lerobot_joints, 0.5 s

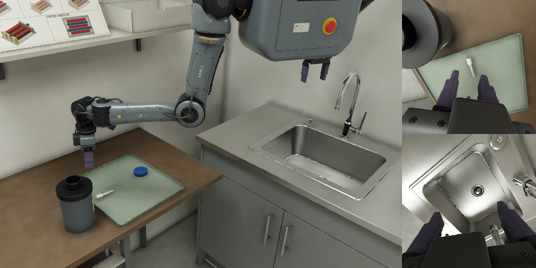R joints -45 120 9 129 -46 -6 141, 314 -379 371, 0 0 -100, 0 -100 0, 94. L joints 0 5 65 86 -21 -88 44, 228 621 176, 0 4 -100, 100 -4 0, 35. Torso joints 761. Base. Camera -919 668 888, 81 -34 -47, -36 -93 4
{"right_j1.pos": -44.7, "right_j2.pos": 120.2, "right_j3.pos": 8.8, "right_j4.pos": 129.2, "right_j5.pos": -45.8, "right_j6.pos": -5.9, "right_j7.pos": 141.3, "right_grip.pos": 100, "left_j1.pos": 0.1, "left_j2.pos": 4.7, "left_j3.pos": 64.9, "left_j4.pos": 85.5, "left_j5.pos": -20.8, "left_j6.pos": -87.6, "left_j7.pos": 43.6, "left_grip.pos": 37, "t1.pos": 761.4, "forward.pos": 0.0, "left.pos": 0.0, "turn_left.pos": 0.0}

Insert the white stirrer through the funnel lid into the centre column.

{"right_j1.pos": -44.8, "right_j2.pos": 120.3, "right_j3.pos": 8.9, "right_j4.pos": 129.2, "right_j5.pos": -45.8, "right_j6.pos": -5.9, "right_j7.pos": 141.3, "right_grip.pos": 100, "left_j1.pos": 0.8, "left_j2.pos": 7.4, "left_j3.pos": 57.2, "left_j4.pos": 67.6, "left_j5.pos": -2.3, "left_j6.pos": -72.7, "left_j7.pos": 61.3, "left_grip.pos": 37, "t1.pos": 761.4, "forward.pos": -0.1, "left.pos": -0.2, "turn_left.pos": 0.0}
